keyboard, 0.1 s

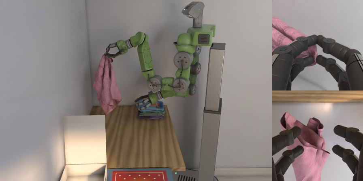R 7 705 1694, -91 40 -6, 6 0 -100, 50, tips 18 -33 146, 18 33 147, -18 33 147, -18 -33 147. L -197 329 1694, -91 39 14, -41 -91 -11, 0, tips 19 3 147, 18 -6 148, -18 -12 145, -18 4 146. Base. Camera 910, 0 33 94, 100 1 0

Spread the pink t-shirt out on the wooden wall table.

L> a1 i1 q1
